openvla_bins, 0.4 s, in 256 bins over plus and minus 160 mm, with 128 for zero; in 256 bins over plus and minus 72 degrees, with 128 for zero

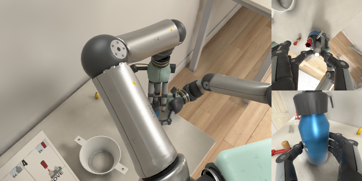R 61 104 1276, -83 48 -28, -55 -68 48, 63, tips 0 -43 144, 23 37 146, 0 38 146, -23 38 146. L 72 -5 1137, -4 59 80, 2 -80 60, 19, tips 0 20 145, 23 -78 145, 0 -17 146, -23 -83 143. Base. Camera 1139, 4 -59 -80

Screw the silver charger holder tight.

128 128 128 128 128 128 97 128 128 128 128 128 128 128 128 128 128 128 128 127 128 128 125 178 195 8 128 128 128 128 128 128 128 128 128 128 129 129 128 128 128
